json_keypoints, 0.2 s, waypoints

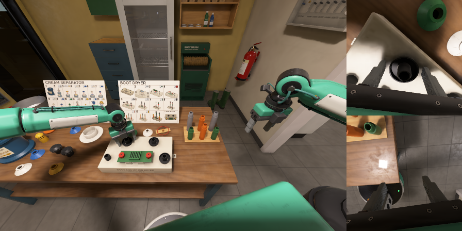R 356 -451 248, 0 1 -100, -17 -98 -1, 74. L 575 128 73, -1 0 -100, 25 -97 0, 74. Base. Head -15 42. Camera 135 -23 618, 72 -19 -67, -26 -97 0
{"right": {"points": [355.8, -451.9, 367.5, 364.3, -405.0, 247.9, 348.1, -497.3, 247.2]}, "left": {"points": [576.2, 128.3, 192.9, 587.0, 82.7, 72.8, 563.2, 173.5, 72.9]}, "base": [0.0, 0.0, 0.000], "head": [-0.262, 0.733]}

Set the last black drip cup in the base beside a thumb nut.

{"right": {"points": [355.7, -451.9, 367.6, 364.2, -405.0, 247.9, 348.0, -497.4, 247.4]}, "left": {"points": [576.2, 129.1, 196.6, 587.1, 83.3, 76.7, 563.3, 174.1, 76.6]}}
